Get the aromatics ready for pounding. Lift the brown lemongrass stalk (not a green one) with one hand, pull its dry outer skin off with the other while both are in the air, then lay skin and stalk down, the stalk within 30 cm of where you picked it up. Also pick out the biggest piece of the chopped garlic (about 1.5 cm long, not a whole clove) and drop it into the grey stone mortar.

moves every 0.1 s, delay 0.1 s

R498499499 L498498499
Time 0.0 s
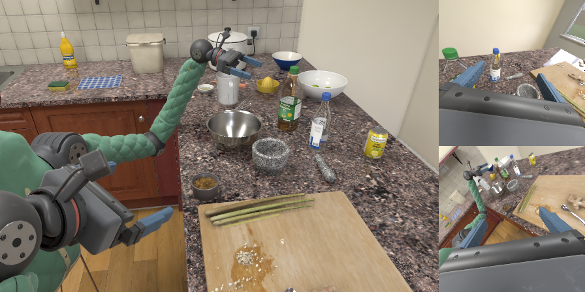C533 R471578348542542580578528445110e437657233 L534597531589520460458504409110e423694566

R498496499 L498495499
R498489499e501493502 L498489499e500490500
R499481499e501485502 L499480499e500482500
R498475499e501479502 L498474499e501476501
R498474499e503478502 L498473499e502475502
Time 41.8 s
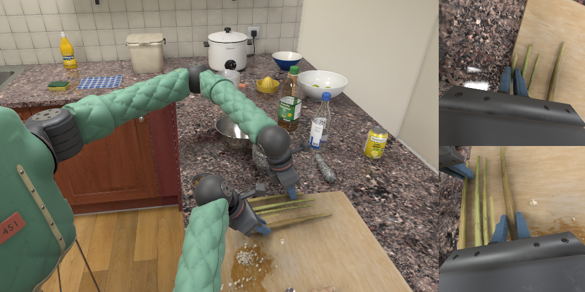C533 R532664408563575521532500405019e469647277 L556664442535593507520500402008e476608548

L498498499
hold
hold
R499498500
R499498500500500500515 L499498499500500500510
L499498499500500500508
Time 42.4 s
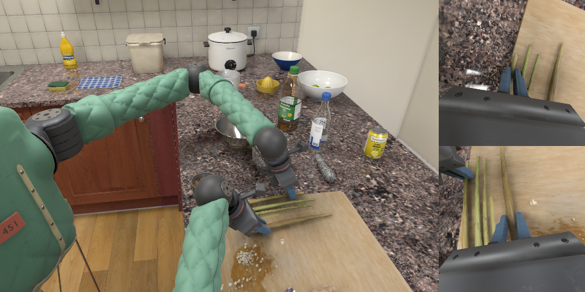C533 R532663408563575521532500405019e469647277 L556664442539592508521500402008e476609549

hold
hold
hold
hold
hold
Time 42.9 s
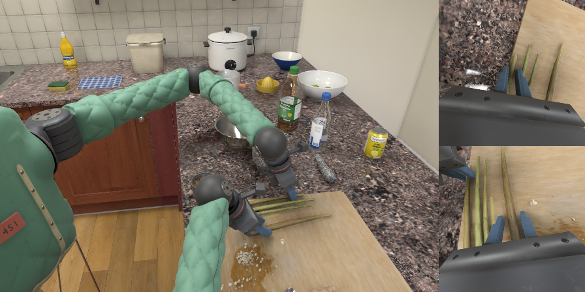C533 R532663408563575521532500405034e469647277 L556664441539592508521500402016e476609548

R498497499
R496492498 L498496500
R493485497 L498493500
R489479492 L499491499
R484475485 L499489499
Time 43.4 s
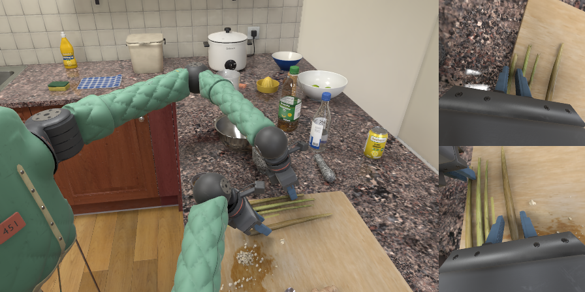C533 R531661407563575521531500405034e469646276 L556663442538592508521500402016e476608549

R480475475 L499487499
R476476468 L498486499500501500512
R473478462e481491466 L498485497
R472481459e477491462 L498483496501503500500
R473483458 L497482494502509501500
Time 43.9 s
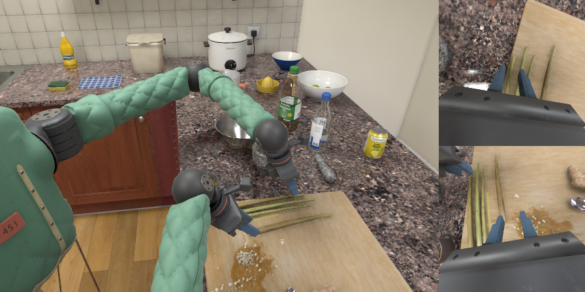C533 R519648391564574521532500405034e461639259 L556657441538592508520500402028e476606548

R474484459 L496483491502513503500
R473484458 L495485487502516504500
R473484457 L494487482503517504500
R474484458e466492465 L493491479503517504500
R473484458e463490464 L492494476503517504500
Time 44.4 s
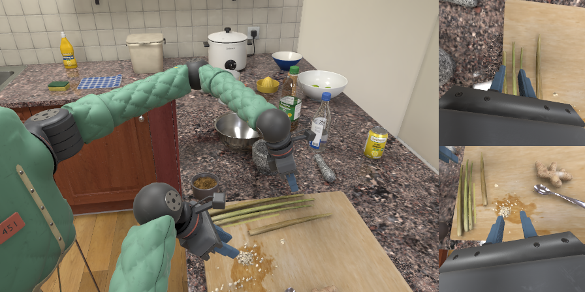C533 R506640371564574521532500405034e448636242 L554650436535594503496504400028e477604546

R474484461e463491467 L491497476503517504500
R477486465 L492498477503517504500
R480487470 L492499477502518504500
R483491475 L492500478502517504500e514498482
R487492481 L492499477503517503500e514496482
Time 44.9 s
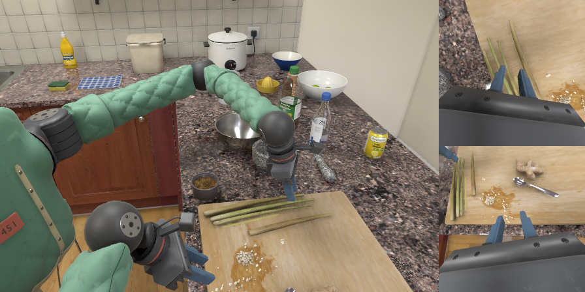C533 R494633351563574521532500405034e429631225 L551649423528596497464508407028e483602540

R491494486 L492498477503517503500
R495496492 L491499477503517504500
L491500477503517504500
L492501479503518504500
L493502481502518504500
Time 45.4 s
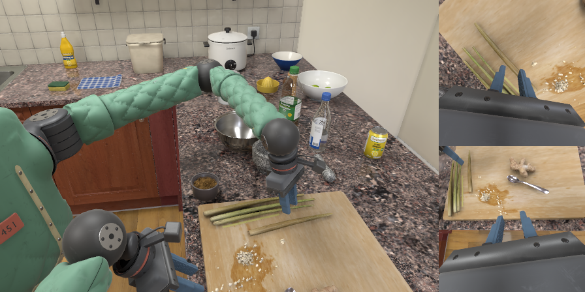C533 R490631345563575521531500405034e421629220 L546649410519598495433509426028e491601529

L493503483502517504500
L493505485503517504500
L494506487503517504500e511501482
L495506489503517504500
L495506491503517503500
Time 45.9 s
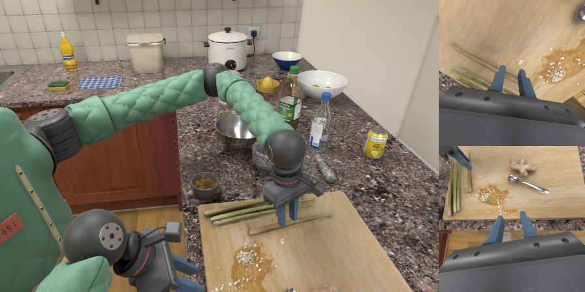C533 R490631345563575521532500405034e422630220 L544653402509599495413506451028e496601522

L495507493502517504500
L496506496502517504500
L497505497503517504500
L497504497502514503500
L497503497502510502500
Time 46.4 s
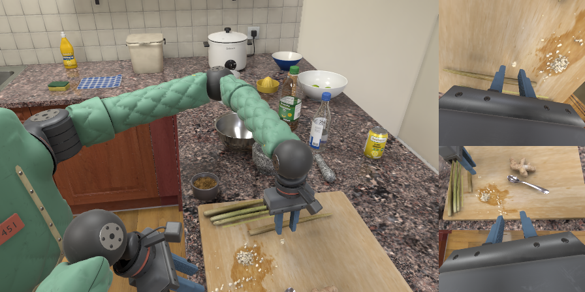C533 R490631345563575521531500405034e422629220 L542656399501600499402501481028e498603518

hold
L499499500500501500500
hold
hold
hold
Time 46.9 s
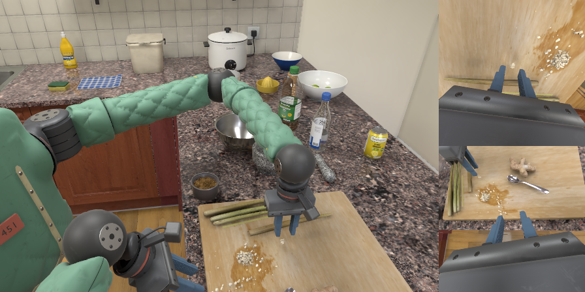C533 R490631345563575521532500405034e422629220 L542657398500600500401500488028e499603517

hold
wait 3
L498505501
L497512501
L498516501
L499514501e503505495
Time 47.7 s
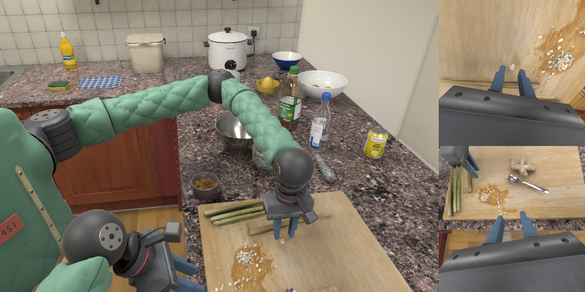C533 R490631345563575521532500405034e422629220 L542661398500600500401500487028e499605518

L498511500501500500500e503503495
L498506500
L498503500
hold
hold
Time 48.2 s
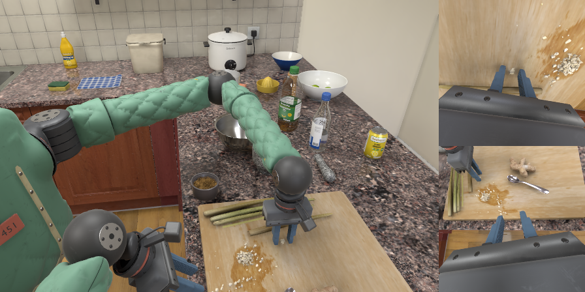C533 R490631345563575521532500405034e422630220 L541665398500600500401500487028e499606517

L499500500500500500497
hold
hold
L499500500500500500497
hold
L499500500500500500497
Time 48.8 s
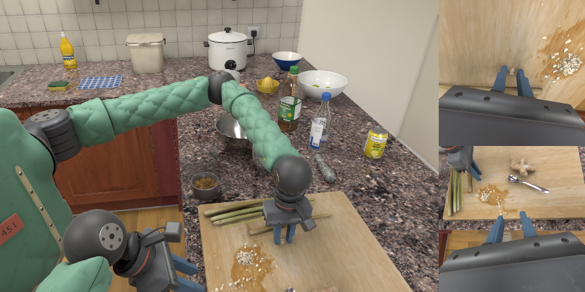C533 R490631345563575521532500405034e422630220 L541665398500600500401500487022e499606517

hold
L499500500500501500497
hold
L499500500500500500497
hold
